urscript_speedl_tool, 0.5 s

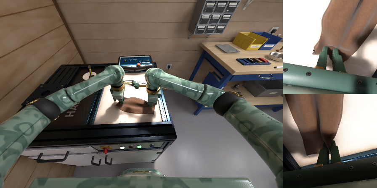R 56 472 332, -1 100 0, 3 0 100, 6. L -121 471 357, 0 100 3, -3 3 -100, 14. Base. Head 0 49. Camera 1388, 0 75 66, 100 0 0

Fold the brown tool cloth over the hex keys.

speedl(in_tool([0.000, 0.000, 0.000, 0.00, 0.00, 0.00]), a=5) # right
rq_move(238) # right
speedl(in_tool([0.002, -0.001, -0.030, -0.05, 0.00, 0.00]), a=5) # left
rq_move(160) # left
set_base([0.000, 0.000, 0.000])
set_head([0.00, 0.00])
